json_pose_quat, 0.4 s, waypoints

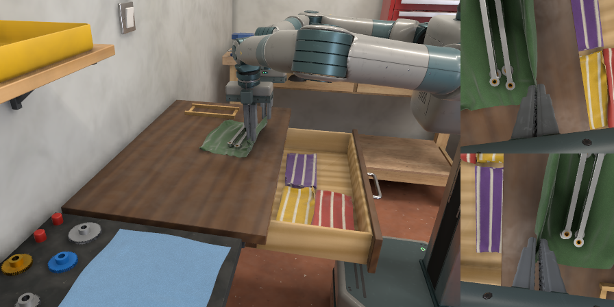R 595 -46 866, -6 9 -99, 100 -8 -6, 6. L 616 154 871, -6 -7 -100, -100 6 6, 2. Base. Camera 461 1190 1333, 19 -88 -45, -98 -21 1
{"right": {"position": [0.595, -0.046, 0.866], "rotation": [0.052, -0.733, -0.678, -0.009], "gripper": 0.006}, "left": {"position": [0.616, 0.154, 0.871], "rotation": [0.046, 0.685, -0.727, 0.004], "gripper": 0.002}, "base": [0.000, 0.000, 0.000]}

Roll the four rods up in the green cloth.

{"right": {"position": [0.619, -0.049, 0.879], "rotation": [0.075, -0.740, -0.668, 0.018], "gripper": 0.007}, "left": {"position": [0.643, 0.151, 0.883], "rotation": [0.071, 0.670, -0.739, -0.017], "gripper": 0.000}}
